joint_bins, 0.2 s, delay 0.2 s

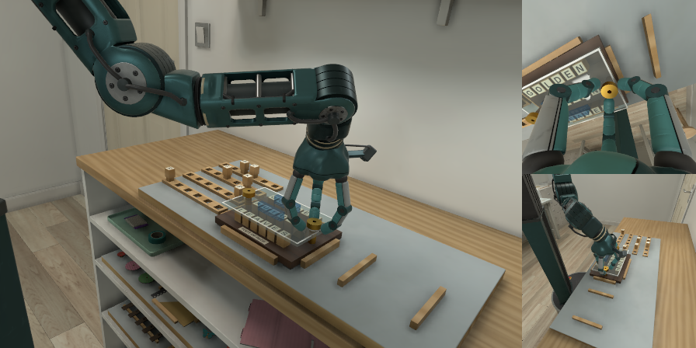R joints 84 30 67 39 -91 100, 196 -466 84, -1 0 -100, -100 3 1, 31, tips 0 -24 153, 21 12 153, -21 12 153. Torso joints 813. Base. Camera -396 -437 402, 92 11 -37, 14 -99 6

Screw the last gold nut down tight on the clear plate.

122 155 76 102 108 53 33 128 130 128 126 127 128 130 127 128 128 128 128 128
